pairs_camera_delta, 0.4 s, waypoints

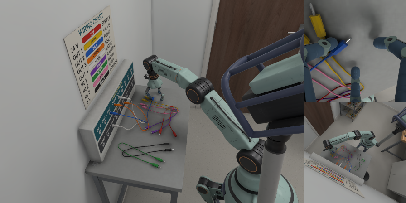R 32 -34 1306, 15 75 65, 98 -22 3, 68, tips 0 -42 144, 37 21 144, -36 21 144. Base. Camera 829, -2 -77 -64

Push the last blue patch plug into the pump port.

position x=+9 y=+3 z=-2 grip=+1 thumb thumb_x=+0 thumb_y=-1 thumb_z=+1 index index_x=+0 index_y=+0 index_z=+0 middle middle_x=+0 middle_y=+0 middle_z=+0 | base forward=+0 left=+0 turn_left=+0.0
